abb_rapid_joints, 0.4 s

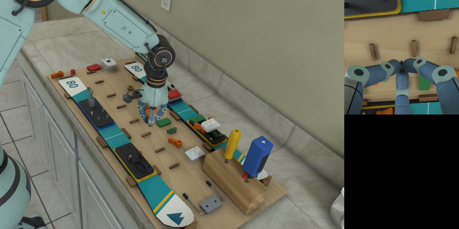R joints 16 17 103 4 52 -73, 445 -128 100, 1 1 -100, 58 82 1, 5, tips 0 -10 146, 10 5 146, -9 6 147. Torso joints 279. Base. Camera -33 -741 750, 53 58 -62, 80 -59 13
MoveAbsJ [16.5,17.3,103.5,3.8,51.8,-73.4], vmax, fine, tool0;
g_MoveTo 4.7;
Set_thumb [0.0,-9.8,145.8];
Set_index [9.6,4.9,146.4];
Set_middle [-8.5,6.1,146.6];
Set_torso [278.8];
Set_base [0.0,0.0,0.0];

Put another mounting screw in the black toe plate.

MoveAbsJ [30.4,15.9,108.2,5.6,49.5,-88.5], vmax, fine, tool0;
g_MoveTo 0.0;
Set_thumb [0.0,-5.4,144.0];
Set_index [4.2,1.5,143.6];
Set_middle [-2.9,3.2,143.8];
Set_base [-0.1,0.0,0.0];
